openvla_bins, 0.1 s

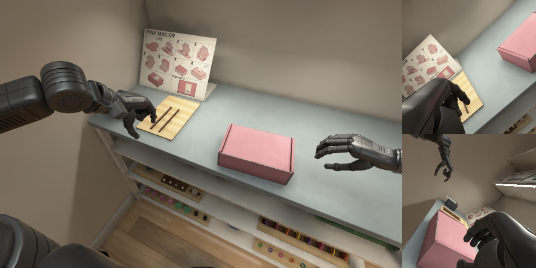R 355 75 517, -52 33 79, -68 -72 -14, 30, tips 15 24 124, 21 69 126, 4 69 125, -12 70 122, -27 72 109. L -164 -20 526, 6 65 76, -53 66 -53, 35, tips 15 -13 124, 15 -81 126, 7 -43 74, -10 -40 66, -22 -40 59. Base. Head 23 44. Camera 1412, -1 -70 -71

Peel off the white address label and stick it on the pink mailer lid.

128 128 128 128 128 128 80 128 128 128 128 128 128 128 128 128 128 128 128 128 128 128 128 128 128 128 128 128 92 128 128 128 128 128 128 128 128 128 128 128 128 128 128 128 128 127 129 128 128
